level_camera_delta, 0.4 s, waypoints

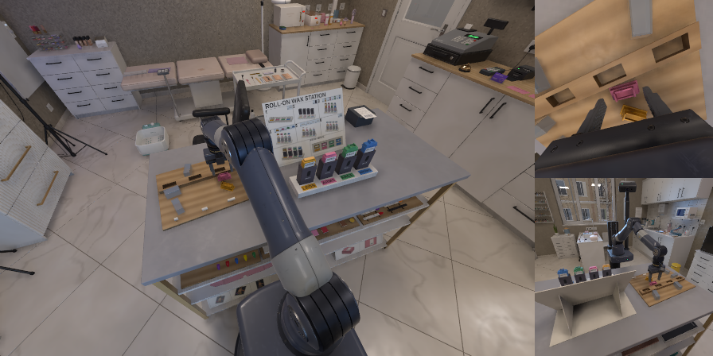R -197 637 624, 0 100 0, 95 0 30, 68. Base. Head -18 48. Camera 1575, 0 74 67, 100 0 0

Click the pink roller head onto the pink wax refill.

R501532500500499500500
